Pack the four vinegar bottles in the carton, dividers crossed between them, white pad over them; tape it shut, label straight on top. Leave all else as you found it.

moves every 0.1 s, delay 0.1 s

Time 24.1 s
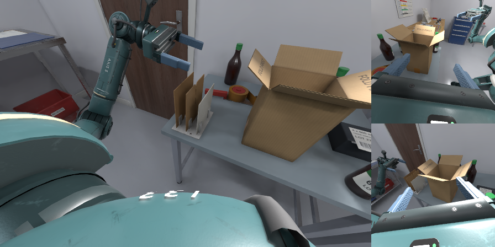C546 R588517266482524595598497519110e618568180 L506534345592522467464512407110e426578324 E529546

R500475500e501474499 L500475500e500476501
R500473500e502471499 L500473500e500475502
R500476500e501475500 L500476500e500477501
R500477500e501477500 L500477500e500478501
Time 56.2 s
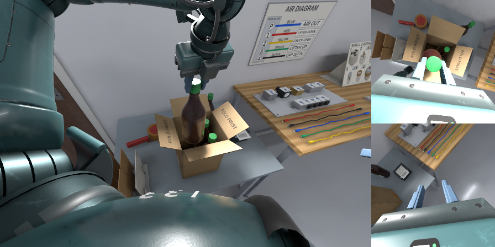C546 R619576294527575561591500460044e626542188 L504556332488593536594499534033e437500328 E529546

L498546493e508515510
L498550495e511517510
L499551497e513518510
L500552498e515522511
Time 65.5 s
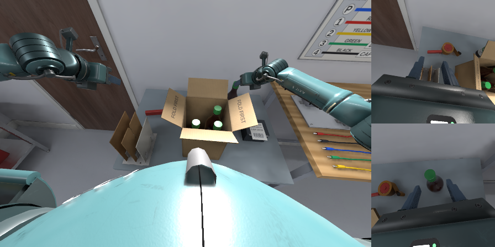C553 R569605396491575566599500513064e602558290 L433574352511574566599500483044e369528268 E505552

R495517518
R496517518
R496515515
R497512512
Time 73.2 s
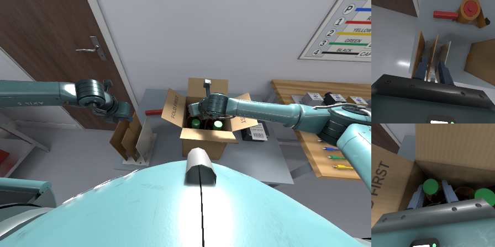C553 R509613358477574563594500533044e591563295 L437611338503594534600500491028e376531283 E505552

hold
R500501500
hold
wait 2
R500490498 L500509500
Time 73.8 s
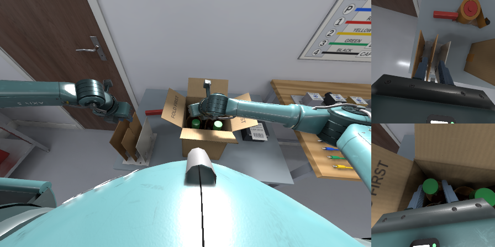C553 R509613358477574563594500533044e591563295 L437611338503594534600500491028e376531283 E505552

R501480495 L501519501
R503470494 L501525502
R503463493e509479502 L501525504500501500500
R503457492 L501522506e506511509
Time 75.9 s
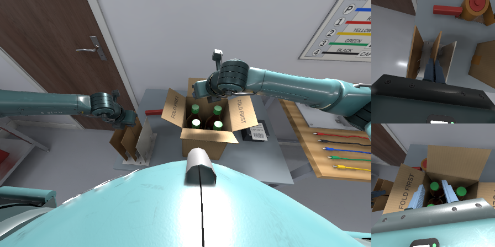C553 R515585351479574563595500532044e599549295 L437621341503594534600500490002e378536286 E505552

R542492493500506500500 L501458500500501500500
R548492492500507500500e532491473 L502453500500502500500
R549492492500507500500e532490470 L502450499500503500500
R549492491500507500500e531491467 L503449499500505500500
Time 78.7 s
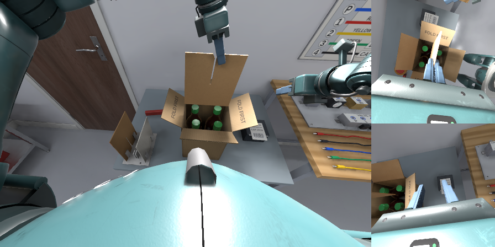C553 R582574340500574567600500500044e632539246 L527553343534594497491500400002e440511315 E505552

L503503500
hold
hold
L499509499
L499520497500501500500
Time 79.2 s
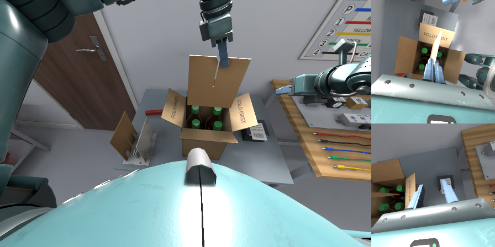C553 R582574340500574567600500500044e632539246 L528554343534594497490500401002e441512315 E505552

L500530497
L500536497500501500500
L500540498
L500541500
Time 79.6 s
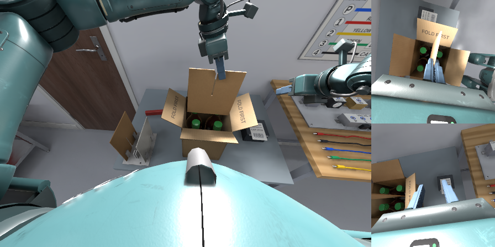C553 R582574340500574567600500500044e632539246 L528567342534594496488500401002e439519317 E505552

L500540501
L500537501e499514502
L500533500
L500531500
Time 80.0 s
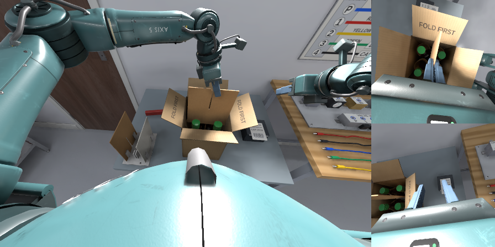C553 R582574340500574567600500500044e632539246 L527584342534594496489500401002e439526318 E505552

L500532500
L500534500
L500537501
L499541501
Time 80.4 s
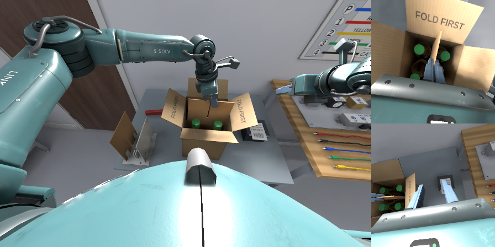C553 R582574340500574567600500500044e632539246 L528598342534594496489500401002e440534319 E505552

L499542501
L500542500
L500538500
L500533501
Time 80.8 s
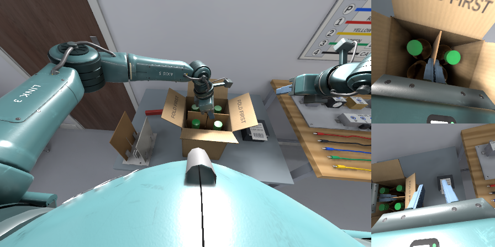C553 R582574340500574567600500500044e632539246 L528616342534594496489499401002e442543319 E505552

L500525501501500500500
L500517500501501500512
L500508501
L500503500
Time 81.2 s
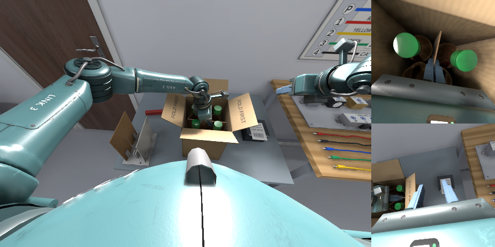C553 R582574340500574567600500500044e632539246 L527626342534594496488500401010e443548318 E505552

hold
hold
hold
L499489500
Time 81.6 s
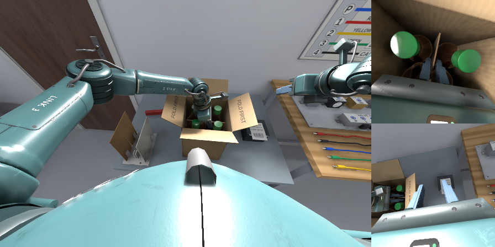C553 R582574340500574567600500500044e632539246 L528626342534594496488500401014e443548318 E505552

L499476500
L498465500
L498458500
L498452500e492470501
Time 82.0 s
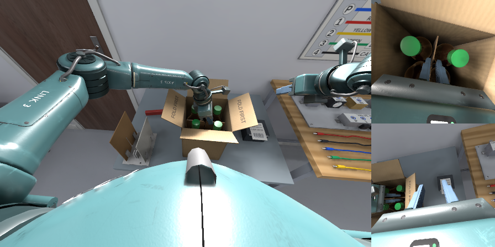C553 R582574340500574567600500500044e632539246 L527615342534594496488500401014e440540319 E505552

L496450499500498500514
L486453499500494500500
L476459499499490500500
L467472499499486500500
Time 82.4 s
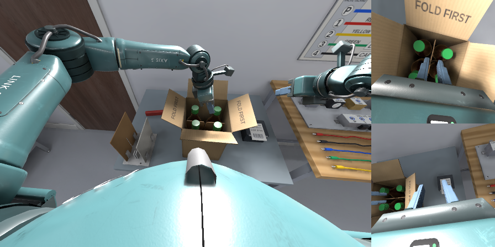C553 R582575340500574567600500500044e632539246 L522596342534594498494501400028e432529318 E505552

L462484498500483500500
L460491498500481500500
L460492498500481499500
L460493498500482499500e465488484
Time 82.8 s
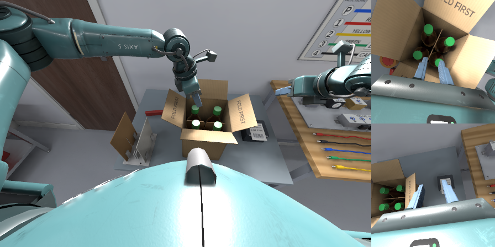C553 R582575340500574567600500500044e632539246 L506588341534594507520501402028e415523313 E505552

L460493498499482500500
L459494498499482500500
L459495498500482500500
L459498498500481500500
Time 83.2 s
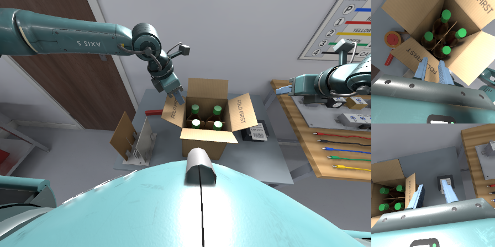C553 R582574340500574567600500500044e632539246 L489585340531594516545500411028e401519305 E505552

L459501498500481500500
L459504498500482500500e474499478
L459506498500482500500e475501477
L459508498499482500500
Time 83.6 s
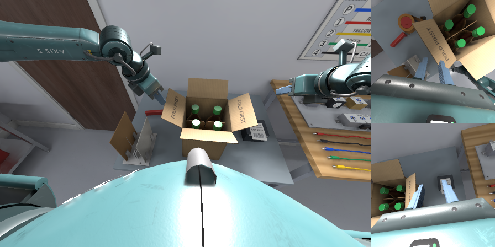C553 R582574340500574567600500500044e632539246 L471585339526594524568500427028e388519295 E505552

L459511497499481500500
L458514497500481500500
L458516497500482501500
L458517498500482501500
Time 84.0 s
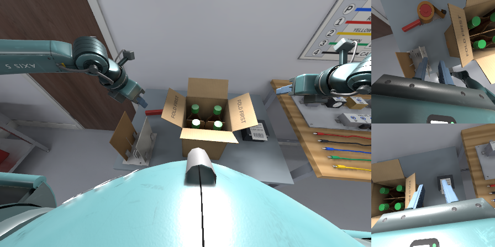C553 R582574340500574567600500500044e632539246 L454590338518594530586500448028e378524285 E505552

L459517497500482500500
L458517497500481500500e483510474
L459518497500482500500
L462524501500483500500
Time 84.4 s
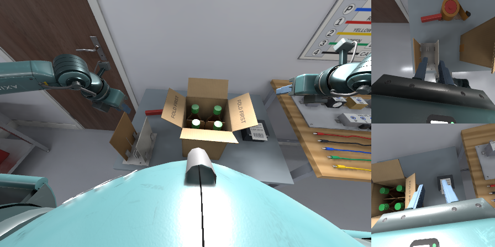C553 R582574340500574567600500500044e632539246 L436598337509594533596500474028e371530274 E505552

L467531504499485500500
L480530507500491500500
L492524507
L499513504500499501500
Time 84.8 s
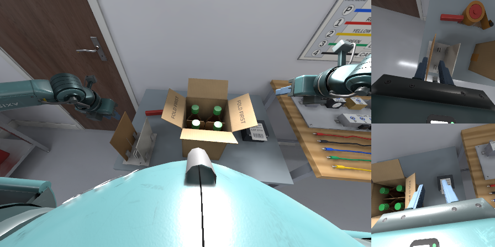C553 R582574340500574567600500500044e632539246 L425610339503594534600500491028e370534273 E505552

hold
hold
hold
L500509502
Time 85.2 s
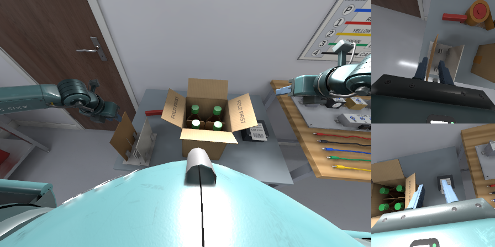C553 R582574340500574567600500500044e632539246 L425612340503594534600500492028e371534274 E505552

L500519504500501500500
L501524505
L501524506
L501523507
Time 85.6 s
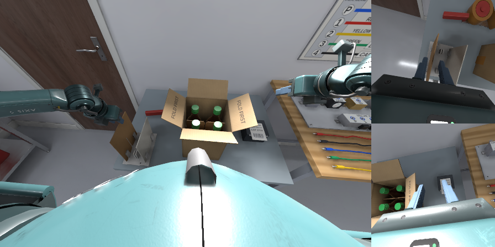C553 R582574340500574567600500500044e632539246 L425620341503594534600500491028e373536278 E505552

L501519507
L500510504
L500503501
hold
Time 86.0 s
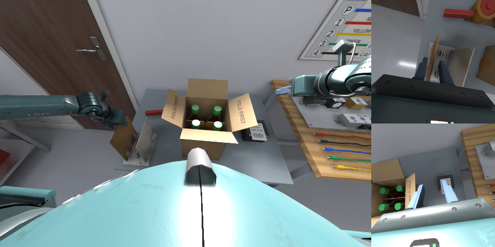C553 R582574340500574567600500500044e632539246 L425626343503594534600500491028e375538281 E505552

L500500500500500500472
hold
hold
hold
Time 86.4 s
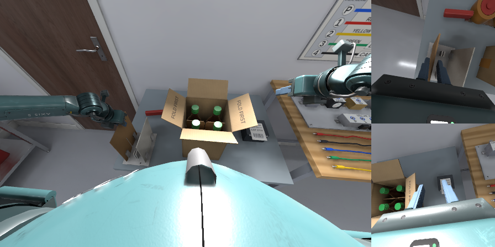C553 R582574340500574567600500500044e632539246 L425626343503594534600500491010e375538281 E505552

hold
hold
hold
hold
L500489500
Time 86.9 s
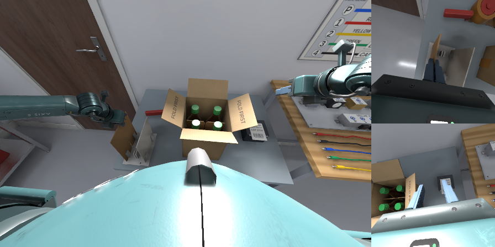C553 R582574340500574567600500500044e632539246 L425626343503594534600500491002e375538281 E505552

L500477500
L500466499
L501459499
L502454500
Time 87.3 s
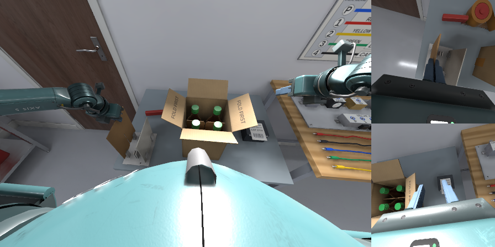C553 R582574340500574567600500500044e632539246 L425613343503594534600500491002e372535277 E505552

L502452500500501500500
L503450500
L504448500500501500500
L505448500500501500500e500486497
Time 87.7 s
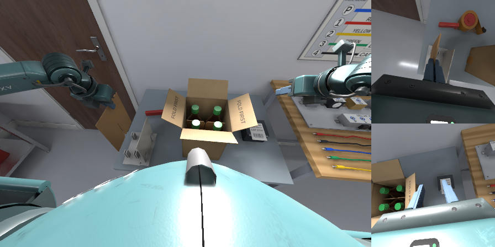C553 R582574340500574567600500500044e632539246 L426592344503594534599500489002e371531273 E505552

L507448500500502500500e502484500
L512448500500503500500e505483505
L516450501499503500500
L521452502499503500500
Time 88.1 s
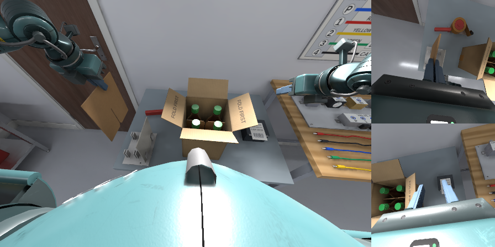C553 R582574340500574567600500500044e632539246 L431569344505594534599500486002e373523275 E505552

L524453502500504500500
L527455501500505499500
L531458501500505499500e519475517
L538466503500505500500e524473520
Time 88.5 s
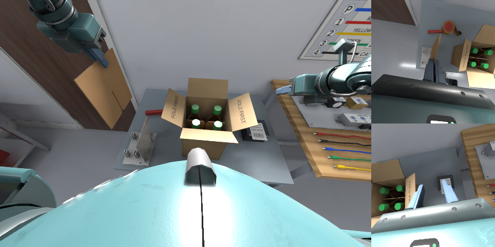C553 R582574340500574567600500500044e632539246 L442549344507594533598500479002e380513282 E505552

L544474504501504500500e528475523
L550485504501504500500e532479525
L552495504500504500500e534483525
L553500504500503500500e537486525
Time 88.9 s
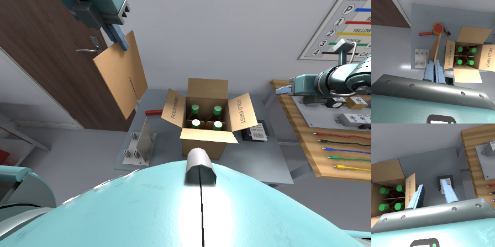C553 R582574340500574567600500500044e632539246 L463542346509594533596501473002e393504292 E505552

L553500504500503499500e538488523
L553500504500503499500e540489521
L553500504500503500500
L553500504501503500500
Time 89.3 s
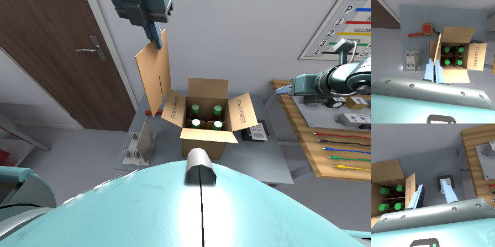C553 R582574340500574567600500500044e632539246 L485542348510594532595500469002e411499302 E505552

L553501504501503499500
L552505503500503499500
L551511504500503500500
L548517504
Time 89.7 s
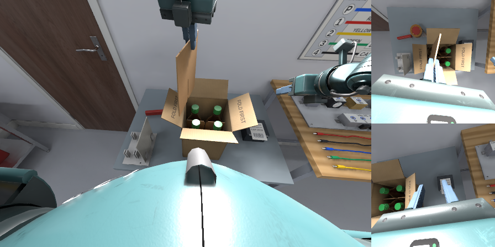C553 R582574340500574567600500500044e632539246 L508544349512594532594500465002e430498308 E505552

L543522504501502500500
L533521503
L522516502500501499500
L511508501
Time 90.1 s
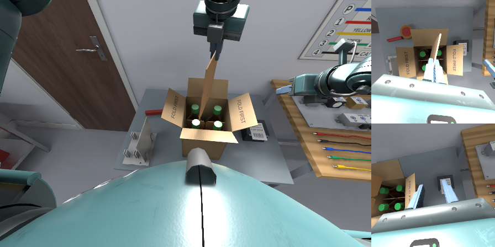C553 R582574340500574567600500500044e632539246 L523553350512594532593500463002e444502311 E505552

L503502500
hold
hold
L499509499500501500500
L499520498
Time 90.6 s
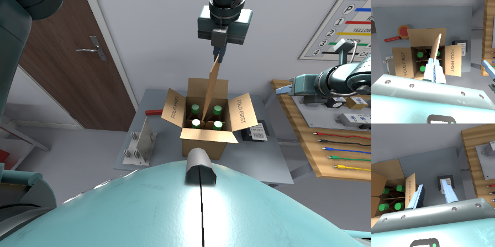C553 R582574340500574567600500500044e632539246 L524554350513594532593500463002e444503311 E505552

L499525498e498506503
L499524499500499500500
L498522500500493500500
L497521501500486500500
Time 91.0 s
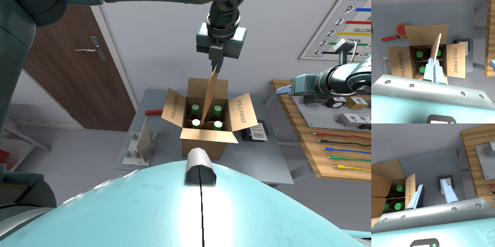C553 R582574340500574567600500500044e632539246 L523564349512594532593500464002e444506313 E505552

L496519501500483500500
L496518500500484500500
L497518501500489500500
L499518500500495500500
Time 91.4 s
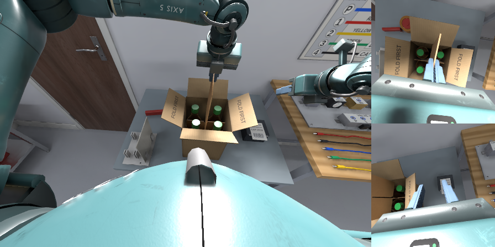C553 R582574340500574567600500500044e632539246 L521572350505594534599500486002e447508313 E505552

L500518500
L500518500
L500519501
L500521501
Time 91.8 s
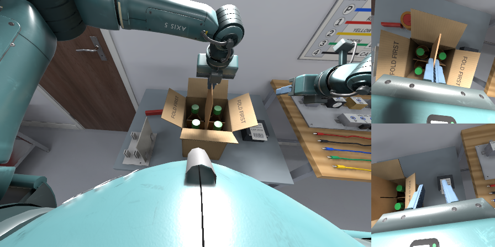C553 R582574340500574567600500500044e632539246 L521580350504594534599500489002e448512314 E505552

L500526500
L500530500
L500532500
L500530501
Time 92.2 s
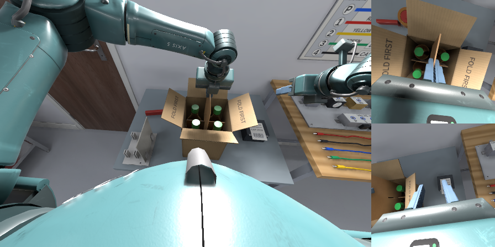C553 R582574340500574567600500500044e632539246 L521592350504594534599500489002e449518316 E505552

L500527501
L500525501e505509501
L500525501e507510501
L500527501
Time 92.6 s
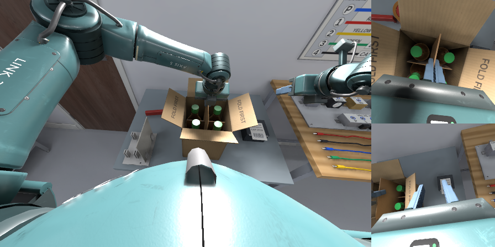C553 R582574340500574567600500500044e632539246 L522603350504594534599500489002e452523317 E505552

L500530501
L500532501
L500532501
L500531501
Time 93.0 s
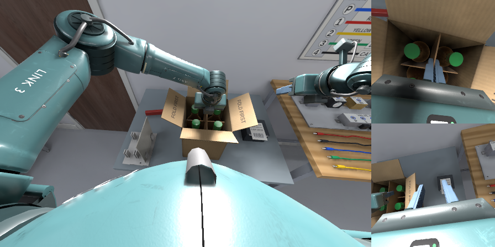C553 R582574340500574567600500500044e632539246 L522616350504594534599500489002e454531318 E505552

L500525501
L500517501501500500512
L499509501
hold
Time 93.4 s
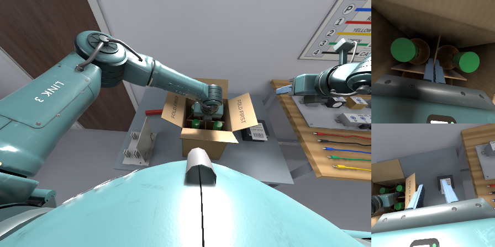C553 R582574340500574567600500500044e632539246 L521626350504594535599500489009e456536318 E505552

L500500500
hold
hold
L500489499
L500477498
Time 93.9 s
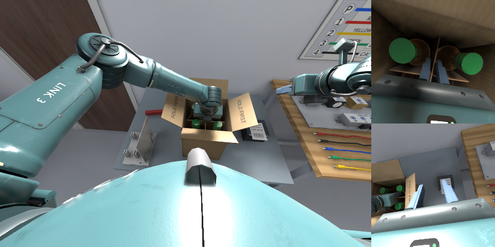C553 R582574340500574567600500500044e632539246 L521626350504594534599500489014e455535318 E505552

L500465498
L500459497
L500452497e492468497
L498450497499500500514
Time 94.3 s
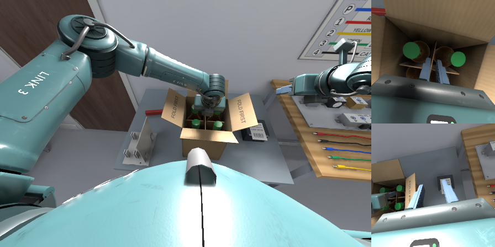C553 R582574340500574567600500500044e632539246 L521610349504594535599500489014e452524317 E505552

L488451497500500500500
L475457498501499500500
L462468499502499500500
L453479499502500500500
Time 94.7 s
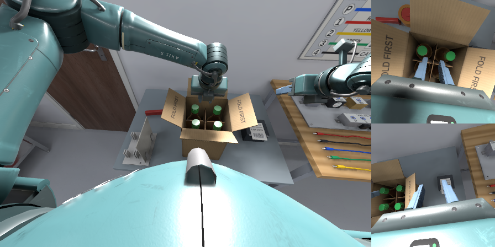C553 R582574340500574567600500500044e632539246 L514590348504593536599500489028e440512315 E505552

L449485500502500500500
L448487500502499500500e451488486
L447488499502499500500e452490483
L448490497502500500500e451494480
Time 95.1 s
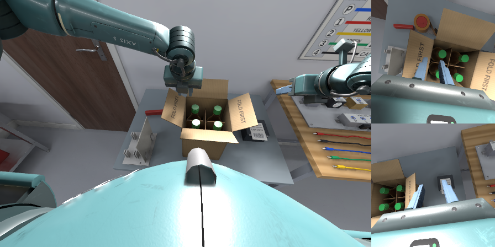C553 R582574340500574567600500500044e632539246 L492583348504592539599500490028e418507309 E505552

L448498494503500500500
L450507489503499501500
L455519484503499501500
L461528480503499500500
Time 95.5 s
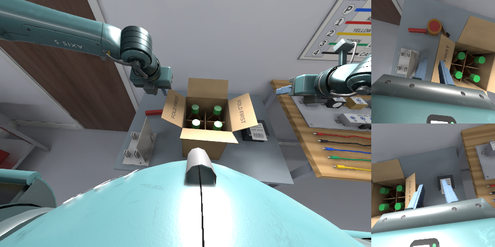C553 R582574340500574567600500500044e632539246 L471584344504590543600500490028e398510300 E505552

L467535477503499500500
L472539476503500500500e473531486
L475540476502500500500e474539485
L476541476502500500500e475543482
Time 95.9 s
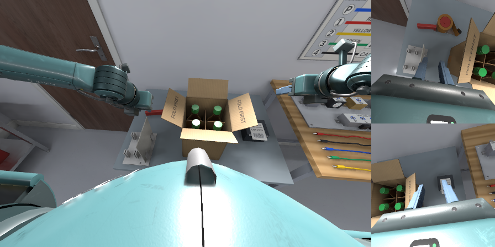C553 R582574340500574567600500500044e632539246 L457599334504588547600500491028e385523293 E505552

L478544483502499500500e479541483
L482545492502500500500e487537488
Re499502500 L490537502e496529495
L496525507501500501500e503519502
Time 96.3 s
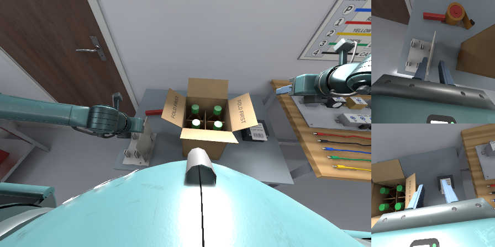C553 R582573340500574567600500500044e632539246 L449617328505587549600500491028e379538288 E505552

L500512506
hold
hold
hold
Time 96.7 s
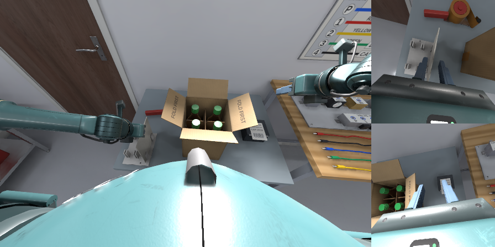C553 R582574340500574567600500500044e632539246 L448622330504586550600500491028e380541289 E505552

L500500500
L500502501
L501509504
L502516507500501500500
L502521510
